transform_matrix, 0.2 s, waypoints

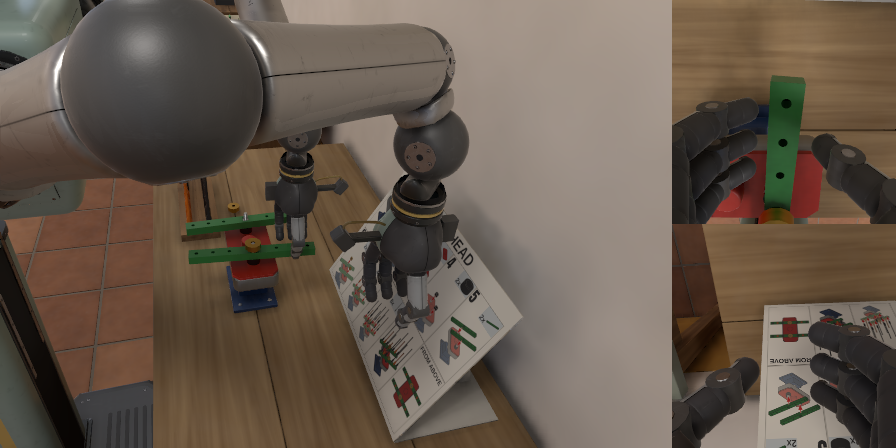R 505 -357 287, -1 1 -100, 0 100 1, 34, tips 0 -26 145, 23 25 147, 0 26 147, -23 25 147. L 445 -47 159, -1 1 -100, -10 -100 0, 36, tips 0 28 145, 23 -26 147, 0 -26 147, -23 -26 146. Base. Camera 259 -762 746, 28 76 -59, 95 -30 8
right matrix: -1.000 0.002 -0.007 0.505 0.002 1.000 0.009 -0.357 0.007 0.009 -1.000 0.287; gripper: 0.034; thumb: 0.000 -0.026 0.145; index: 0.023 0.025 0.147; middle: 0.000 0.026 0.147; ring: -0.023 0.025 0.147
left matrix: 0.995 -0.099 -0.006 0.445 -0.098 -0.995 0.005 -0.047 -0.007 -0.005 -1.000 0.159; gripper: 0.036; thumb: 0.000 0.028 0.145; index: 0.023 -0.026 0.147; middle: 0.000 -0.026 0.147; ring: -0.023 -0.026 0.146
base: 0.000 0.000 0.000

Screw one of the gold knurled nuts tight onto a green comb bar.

right matrix: -1.000 0.002 -0.007 0.505 0.002 1.000 0.008 -0.357 0.007 0.008 -1.000 0.288; index: 0.023 0.026 0.147; ring: -0.023 0.024 0.147
left matrix: 0.995 -0.098 -0.005 0.446 -0.098 -0.995 0.004 -0.047 -0.006 -0.004 -1.000 0.148; gripper: 0.018; thumb: 0.000 0.017 0.145; index: 0.023 -0.015 0.147; middle: 0.000 -0.015 0.147; ring: -0.023 -0.015 0.146
